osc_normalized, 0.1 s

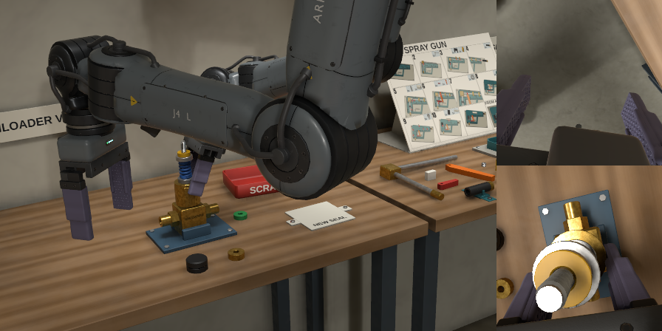R 501 -313 958, 26 27 -93, 70 -71 -1, 49. L 439 90 1071, 0 0 -100, 0 -100 0, 94. Base. Camera -50 794 1421, 34 -88 -33, -94 -34 -5

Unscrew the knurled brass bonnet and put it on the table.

[0.010, -0.007, 0.000, -0.012, 0.003, 0.345, 0.17, 0.000, 0.000, 0.000, 0.000, 0.000, 0.000, -1.00, 0.000, 0.000, 0.000]
